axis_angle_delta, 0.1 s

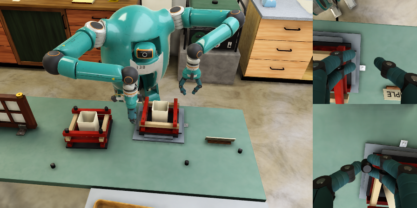R 425 -214 154, 0 0 -100, -93 37 0, 7, tips 0 -12 144, 12 12 145, -12 11 146. L 362 132 148, 0 -1 -100, 51 86 -1, 29, tips 0 24 145, 12 -23 147, -12 -23 147. Base. Camera 1203 -495 945, -67 35 -65, 45 89 1

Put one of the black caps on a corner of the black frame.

right position: -1.0 4.7 0.9; rotation: 0.00 0.00 1.00 0.5; gripper: 0.0; thumb: 0.0 1.1 -0.5; index: 0.0 -1.0 -0.4; middle: 0.0 -0.9 -0.4
left position: 0.0 0.0 0.1; rotation: -0.48 -0.88 -0.07 0.1; gripper: 2.9; thumb: 0.0 0.0 0.0; index: 0.0 0.0 0.0; middle: 0.0 0.0 0.0
base: 0.0 0.0 0.0
